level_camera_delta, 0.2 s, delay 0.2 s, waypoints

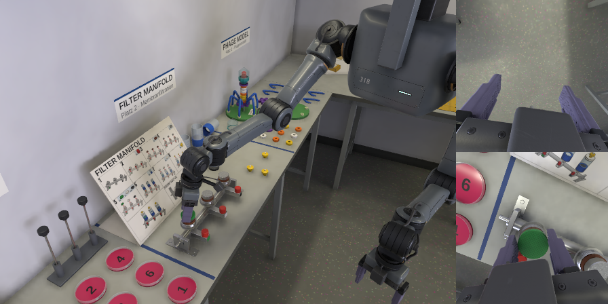R -140 785 810, -19 98 -2, -12 0 99, 48. L 411 842 564, 0 100 0, -65 0 76, 94. Base. Camera 904, 0 56 83, 100 0 0

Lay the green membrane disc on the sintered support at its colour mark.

R500504500500500501515 L500500500 B500500500
